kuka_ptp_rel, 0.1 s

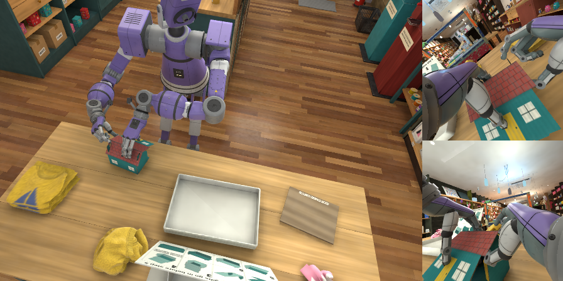R joints 11 33 4 109 118 -29 -42, 475 -187 109, 43 80 -42, 76 -8 64, 42, tips 15 8 118, 15 86 118, 6 43 74, -10 40 66. L joints 92 10 -90 107 22 -87 85, 478 -111 89, 19 -4 -98, -96 20 -19, 96, tips 15 12 123, 21 -104 125, 4 -106 125, -12 -107 121. Torso joints 461. Base. Camera 1157 269 1042, -64 -3 -77, -15 99 8

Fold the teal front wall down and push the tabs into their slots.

R: GRIP(41.1)
L: PTP_REL {A1 -0.83, A2 0.17, A3 -1.60, A4 0.56, A5 -4.46, A6 0.02, A7 1.62}
L: SET_thumb({thumb_x -0.2, thumb_y -3.2, thumb_z 0.9})
L: SET_index({index_x 0.0, index_y 1.2, index_z 0.1})
L: SET_middle({middle_x 0.0, middle_y 1.6, middle_z 0.0})
L: SET_ring({ring_x 0.0, ring_y 2.1, ring_z 0.0})
